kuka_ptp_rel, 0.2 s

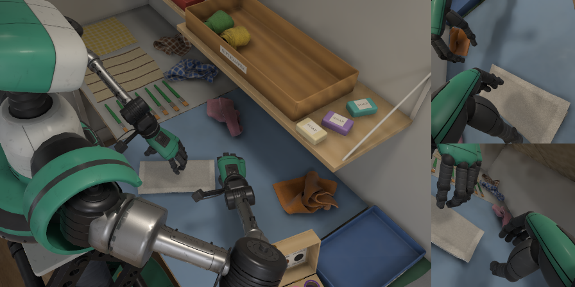R joints 75 54 -114 107 59 3 8, 423 -53 109, 19 36 -91, 43 80 41, 44, tips 15 17 124, 21 76 126, 4 77 126, -13 77 122, -27 79 110. L joints 66 54 -100 133 38 -63 27, 299 94 109, 3 31 -95, -51 82 25, 96, tips 15 8 124, 21 -102 126, 4 -103 125, -13 -102 121, -28 -101 104. Torso joints 348. Base. Camera -26 -653 1092, 38 55 -75, 83 -56 1

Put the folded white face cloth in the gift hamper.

L: PTP_REL {A1 -2.55, A2 1.96, A3 1.50, A4 -0.04, A5 -3.67, A6 2.64, A7 6.55}
L: GRIP(95.5)
L: SET_thumb({thumb_x -0.8, thumb_y 1.5, thumb_z -0.1})
L: SET_index({index_x 0.0, index_y -1.5, index_z -0.1})
L: SET_middle({middle_x 0.0, middle_y -1.1, middle_z 0.0})
L: SET_ring({ring_x 0.0, ring_y -1.7, ring_z 0.1})
